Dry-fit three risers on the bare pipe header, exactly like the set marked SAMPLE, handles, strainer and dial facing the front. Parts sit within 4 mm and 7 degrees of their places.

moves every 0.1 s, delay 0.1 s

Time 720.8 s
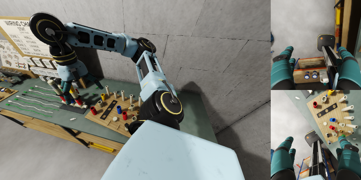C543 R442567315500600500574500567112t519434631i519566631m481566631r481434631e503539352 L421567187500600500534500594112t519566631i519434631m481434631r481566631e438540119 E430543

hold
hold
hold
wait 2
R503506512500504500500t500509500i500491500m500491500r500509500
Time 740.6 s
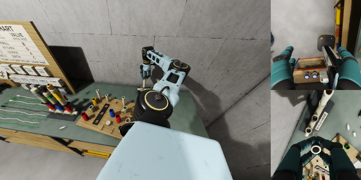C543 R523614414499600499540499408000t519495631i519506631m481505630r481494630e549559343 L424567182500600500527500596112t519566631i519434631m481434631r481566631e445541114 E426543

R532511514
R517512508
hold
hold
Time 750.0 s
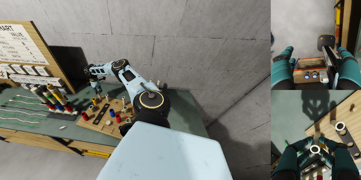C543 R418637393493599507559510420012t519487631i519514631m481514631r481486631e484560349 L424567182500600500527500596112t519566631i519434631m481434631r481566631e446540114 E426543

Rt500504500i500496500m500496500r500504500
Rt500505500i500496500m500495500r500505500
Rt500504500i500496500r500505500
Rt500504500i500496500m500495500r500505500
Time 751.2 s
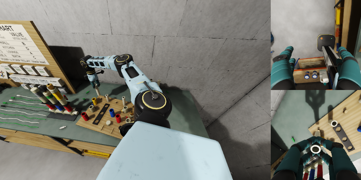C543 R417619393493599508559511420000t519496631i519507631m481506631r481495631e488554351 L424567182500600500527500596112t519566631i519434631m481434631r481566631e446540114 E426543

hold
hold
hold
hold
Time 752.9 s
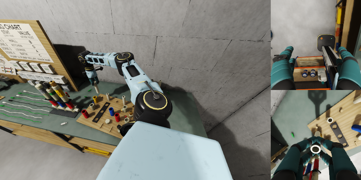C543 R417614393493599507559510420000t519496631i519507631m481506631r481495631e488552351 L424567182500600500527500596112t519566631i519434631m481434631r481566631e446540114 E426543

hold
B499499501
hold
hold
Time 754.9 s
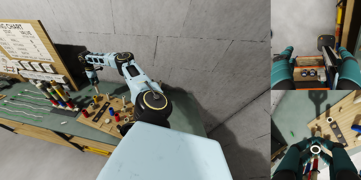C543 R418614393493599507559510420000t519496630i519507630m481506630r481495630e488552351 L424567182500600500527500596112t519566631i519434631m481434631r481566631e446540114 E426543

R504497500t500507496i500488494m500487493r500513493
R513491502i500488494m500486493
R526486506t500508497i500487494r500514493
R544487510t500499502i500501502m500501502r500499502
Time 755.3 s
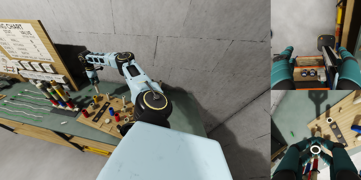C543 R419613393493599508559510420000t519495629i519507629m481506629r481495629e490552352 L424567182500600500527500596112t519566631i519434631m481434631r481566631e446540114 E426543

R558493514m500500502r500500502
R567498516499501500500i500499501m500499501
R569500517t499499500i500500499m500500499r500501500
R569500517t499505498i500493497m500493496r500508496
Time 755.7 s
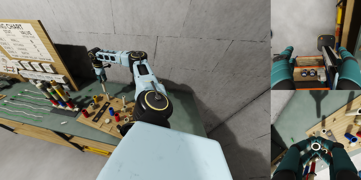C543 R435610397493599508559511420000t519494631i519508631m481508632r481493632e506552355 L424567182500600500527500596112t519566631i519434631m481434631r481566631e446540114 E426543

R568500517t500509496i500487494m500487494r500514493
R568500517t500511495i500484492m500483492r500517491
R568500517
R569500517499501499500i500485493
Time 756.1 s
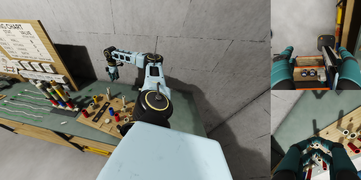C543 R458611403492599507559510420000t519495630i519507630m481506630r481495631e524555354 L424567182500600500527500596112t519566631i519434631m481434631r481566631e446540114 E426543

R569501516e536510487
R569500517t500506497i500490495m500490495r500510494e532512487
R568501517t500501499i500498499m500497499r500503498e529510487
R568501517e525507488
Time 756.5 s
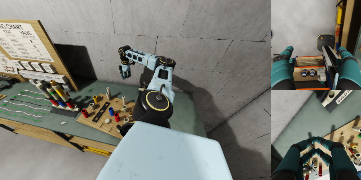C543 R481611410493600506558509419000t518495630i519506630m481506630r481495631e537558350 L424567182500600500527500596112t519566631i519434631m481434631r481566631e445540114 E426543

R568501516500501499500t500501499m500498498e522506488
R569501516m500497498r500504498
R565503515
R552511512
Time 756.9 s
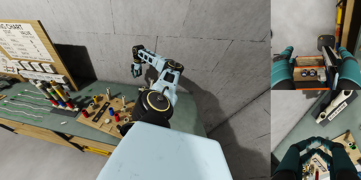C543 R504612416493600506558509419000t518494630i519507630m481507630r481494631e545561346 L424567182500600500527500596112t519566631i519434631m481434631r481566631e445540114 E426543

R536517509
R519515504
Rm500497499
hold
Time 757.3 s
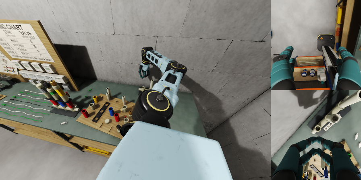C543 R517616419493600506557508419000t518494630i519507630m481507630r481494631e547561344 L424567182500600500527500596112t519566631i519434631m481434631r481566631e445540114 E426543

hold
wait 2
R500499499
hold
hold
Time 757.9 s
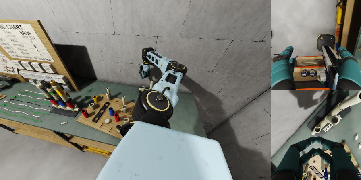C543 R518617419494600506557509419000t518494630i519507630m481507630r481494631e547561344 L424567182500600500527500596112t519566631i519434631m481434631r481566631e445540114 E426543

Rt500500499i500499499m500499499r500501499
Rt500493501i500506500m500507500r500493500
Rt500485501i500514501m500515501r500484501
Rt500483501i500516501m500517501r500482501
Rt500488500r500487500
Rt500495500m500506500
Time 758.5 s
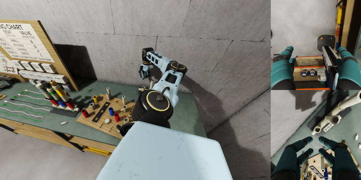C543 R518617420494600506557509419020t519481631i519518631m481518631r481482631e547561344 L424567182500600500527500596112t519566631i519434631m481434631r481566631e445540114 E426543

Ri500502500r500498500
hold
R493499497
R478500494499500499500t500501500m500499500r500501500
R461501489
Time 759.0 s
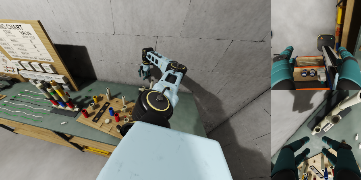C543 R518617419494600506557509419031t519476631i519524631m481524631r481476631e547561344 L424567182500600500527500596112t519566631i519434631m481434631r481566631e445540114 E426543

R446502485499501499500e485498510
R437503483499501499500e480498512
R432502482498501499500e474497513
R432502481498501499500
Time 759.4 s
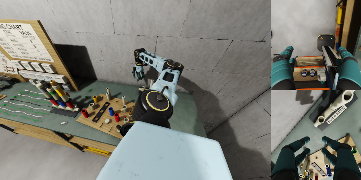C543 R502618416495600505557507418030t519477631i519524631m481523631r481476631e543560347 L424567182500600500527500596112t519566631i519434631m481434631r481566631e445540114 E426543

R432502481498501499500
R433502481
R433503481498501499500
R432502482
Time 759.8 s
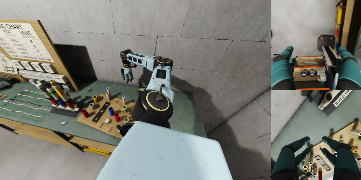C543 R479619410498600503556504417030t519477631i519524631m481523631r481476631e532558352 L424567182500600500527500596112t519566631i519434631m481434631r481566631e445540114 E426543

R432502482498501499500
R432503482
R433504481499501499500e441493500
R441509483e444495498
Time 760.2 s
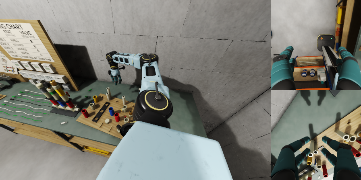C543 R456620404499600501555501417030t519477631i519524631m481523631r481476631e515555355 L424567182500600500527500596112t519566631i519434631m481434631r481566631e446540114 E426543

R456516487
R473517492500500500500
R488512496
hold
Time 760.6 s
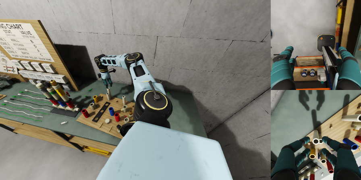C543 R439625400500600500555500416030t519477631i519524631m481523631r481476631e499554354 L424567182500600500527500596112t519566631i519434631m481434631r481566631e446540114 E426543

hold
hold
hold
R502506498t500505500i500495500m500495500r500505500
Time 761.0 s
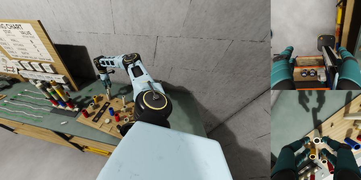C543 R438626399500600500555500416030t519477631i519524631m481523631r481476631e497554354 L424567182500600500527500596112t519566631i519434631m481434631r481566631e446540114 E426543

R503513497500501500500
R504518497t500505500i500495500m500495500r500505500
R503518498t500503499i500496499m500496499r500504499
R502518499t500506498i500490497m500491497r500509497
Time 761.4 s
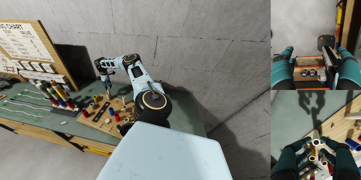C543 R439630399500600500554499416021t519482631i519519631m481519631r481481631e497556354 L424567182500600500527500596112t519566631i519434631m481434631r481566631e446540114 E426543

R501517499t500501500i500499500m500499500r500501500
R501512499t500499501
hold
hold
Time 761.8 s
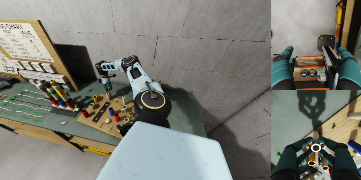C543 R439635399500600499554499416013t519485630i519514630m481515630r481485630e496558353 L424567182500600500527500596112t519566631i519434631m481434631r481566631e446540114 E426543

Rt500505500i500496500m500496500r500504500
hold
Rt500505500i500495500m500495500r500505500
Rt500505500i500495500m500496500r500504500
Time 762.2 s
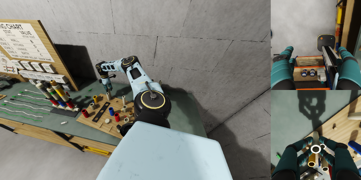C543 R439636399500600500554499416011t519487631i519514631m481514631r481486631e496558353 L424567182500600500527500596112t519566631i519434631m481434631r481566631e446540114 E426543

Rt500505500i500495500m500496500r500504500
Rt500505500i500495500m500496500r500504500
Rt500505500i500495500m500496500r500504500
Ri500495500m500496500r500504500
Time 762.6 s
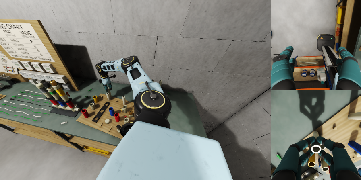C543 R439636399500600500554500416000t518493631i519509631m481510631r481490631e496558353 L424567182500600500527500596112t519566631i519434631m481434631r481566631e446540114 E426543

Rm500495500r500504500
Rt500505498i500493497m500495498r500505498
Rt500509496i500487494m500488495r500511495
Rt500512494i500483491m500484492r500516492
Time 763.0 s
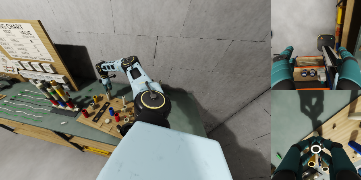C543 R439636399500600500554500416000t519494632i519507632m481507631r481493631e496558353 L424567182500600500527500596112t519566631i519434631m481434631r481566631e446540114 E426543

R501497499t500512494i500483491m500484492r500516492
R501487499
R501476499i500483491
R501469499
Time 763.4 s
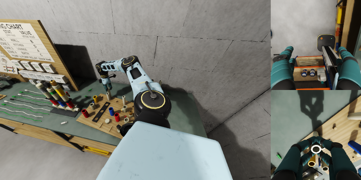C543 R439635399500600500554500416000t519495631i519506631m481505631r481494631e496557353 L424567182500600500527500596112t519566631i519434631m481434631r481566631e446540114 E426543

R500469499
R501478499
R501488498
hold
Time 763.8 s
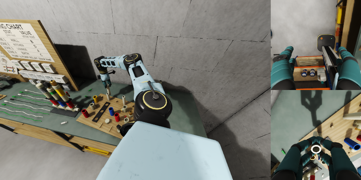C543 R439626399500600500554500416000t519495631i519506631m481505631r481494631e499555354 L424567182500600500527500596112t519566631i519434631m481434631r481566631e446540114 E426543

hold
hold
R501483499
R502467500
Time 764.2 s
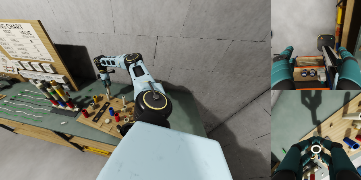C543 R439625399500600500554500416000t519495631i519506631m481505631r481494631e499554354 L424567182500600500527500596112t519566631i519434631m481434631r481566631e446540114 E426543

R509451502
R521448504500501500500
R539461509500503500500
R555480513500505500500
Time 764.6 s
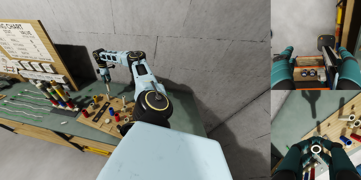C543 R441612400500600500554500416000t519495631i519506631m481505631r481494631e503551355 L424567182500600500527500596112t519566631i519434631m481434631r481566631e446540114 E426543

R566495517500506500500
R570502518499506500500
R571504518499505499500
R570504518500505499500
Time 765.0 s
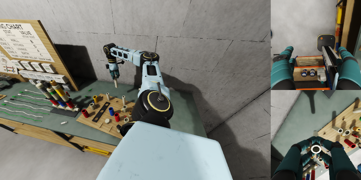C543 R461608405499600500549500413000t519495631i519506631m481505631r481494631e519554355 L424567182500600500527500596112t519566631i519434631m481434631r481566631e446540114 E426543

R570504517500506499500e535514490
R571503517500506499500e532515490
R571504517500506499500
R571504518500505499500
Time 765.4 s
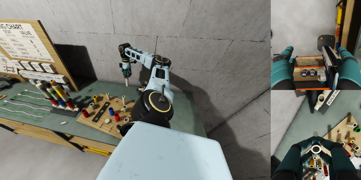C543 R484609411500600499543500410000t519495631i519506631m481505631r481494631e532558352 L424567182500600500527500596112t519566631i519434631m481434631r481566631e446540114 E426543

R570505518500505499500
R567506517500505499500
R555513513500505499500
R539519509
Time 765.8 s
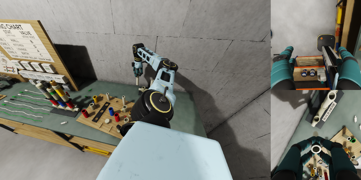C543 R507611418500600499537499407000t519495631i519506631m481505631r481494631e539561349 L424567182500600500527500596112t519566631i519434631m481434631r481566631e445540114 E426543

R522516504
hold
R503502500
hold
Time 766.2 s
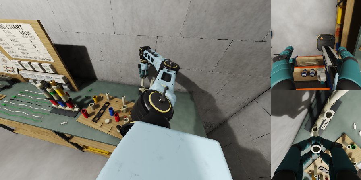C543 R517616420500600498535498406000t519495631i519506631m481505631r481494631e540561348 L424567182500600500527500596112t519566631i519434631m481434631r481566631e445540114 E426543

hold
hold
hold
hold
hold
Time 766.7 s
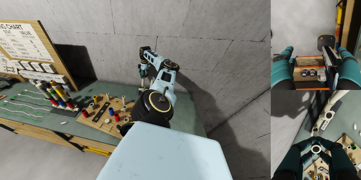C543 R518617420501600499535499406000t519495631i519506631m481505631r481494631e540561348 L424567182500600500527500596112t519566631i519434631m481434631r481566631e445540114 E426543

R505504500500500501500
R510509502
R510512502
R507511501
R503510500e499505499
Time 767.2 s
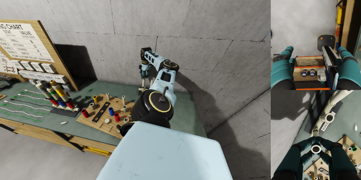C543 R520619421500600498535499406000t519495631i519506631m481505631r481494631e540561348 L424567182500600500527500596112t519566631i519434631m481434631r481566631e445540114 E426543

R501510499
R500510499
R501511499
R500513499
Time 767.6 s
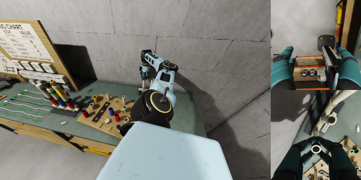C543 R520623421500600498535499406000t519495631i519506631m481505631r481494631e539563348 L424567182500600500527500596112t519566631i519434631m481434631r481566631e445540114 E426543

R500514499
R501510498
hold
hold
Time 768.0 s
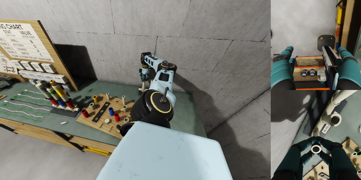C543 R520628422500600498535499406000t519495631i519506631m481505631r481494631e538563348 L424567182500600500527500596112t519566631i519434631m481434631r481566631e445540114 E426543

hold
Rm500485492
R500499499t500506496i500489494m500491495r500509495
Rt500496499i500501498m500502499r500498499
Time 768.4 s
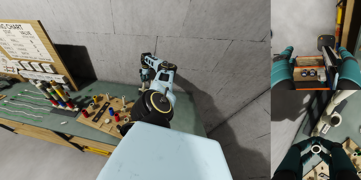C543 R520628421500600499535499406000t519495631i519506631m481505631r481494631e539563348 L424567182500600500527500596112t519566631i519434631m481434631r481566631e445540114 E426543

Rt500489500i500509500m500510500r500490500
Rt500489500i500510500m500510500r500490500
Rr500492501
hold
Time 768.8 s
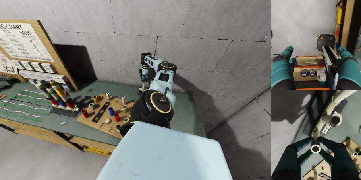C543 R520628421500600499535499406012t519485631i519513631m481514631r481486630e538563348 L424567182500600500527500596112t519566631i519434631m481434631r481566631e445540114 E426543

hold
hold
Rr500499500
hold
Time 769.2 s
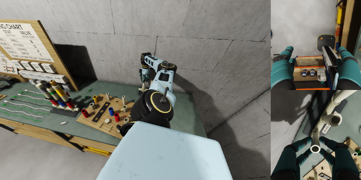C543 R520628421500600499535499406017t519483631i519516631m481516631r481484631e538563348 L424567182500600500527500596112t519566631i519434631m481434631r481566631e445540114 E426543

hold
R501485499
R499471497t500494500i500507500m500507500r500493500
R493462487500498500500t500489500i500512500m500512500r500488500
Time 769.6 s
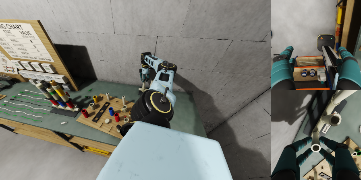C543 R520626421500600499535499406017t519483631i519516631m481516631r481483631e539563348 L424567182500600500527500596112t519566631i519434631m481434631r481566631e445540114 E426543

R485463475500496500500e522505487
R477477461500494500500
R470493452500492500500
R466505446500491500500r500499500
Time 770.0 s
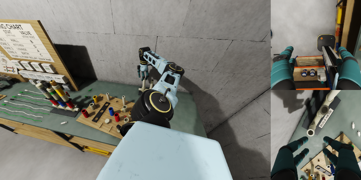C543 R515616413500600499539499408039t519472631i519527631m481527631r481472631e545564345 L424567182500600500527500596112t519566631i519434631m481434631r481566631e445540114 E426543

R464511443499491500500e521512482
R463512442499491501500
R463512442499491501500
R463512442499490501500e509506491
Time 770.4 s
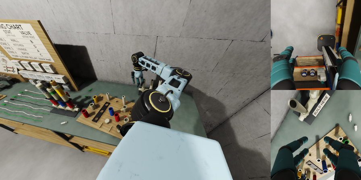C543 R502619395500600500548500413040t519472631i519528631m481528631r481472631e553567339 L424567182500600500527500596112t519566631i519434631m481434631r481566631e445540114 E426543

R463512442499491501500e504505495
R463512443499491501500e501504498
R463512443499491501500e498502501
R463512443499490501500e494499505
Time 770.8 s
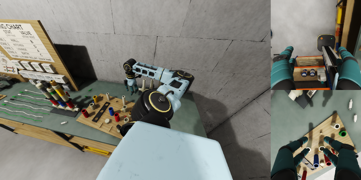C543 R490623377500600501557500418040t519472631i519528631m481528631r481472631e555569337 L424567182500600500527500596112t519566631i519434631m481434631r481566631e445540114 E426543

R463513443499490501500e490498509
R463513443499490501500e485496513
R464513443499490500500e479495517
R464513443499491500500e474493520
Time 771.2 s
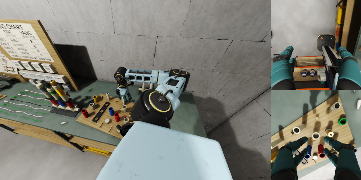C543 R477628358500600501566501425040t519472631i519528631m481528631r481472631e552568339 L424567182500600500527500596112t519566631i519434631m481434631r481566631e445540114 E426543

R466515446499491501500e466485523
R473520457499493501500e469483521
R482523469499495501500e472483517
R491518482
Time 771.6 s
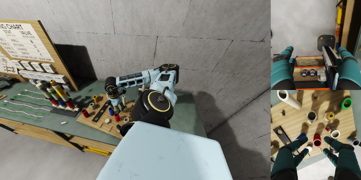C543 R467633342500600501573500432040t519472631i519528631m481528631r481472631e542564347 L424567182500600500527500596112t519566631i519434631m481434631r481566631e446540115 E426543

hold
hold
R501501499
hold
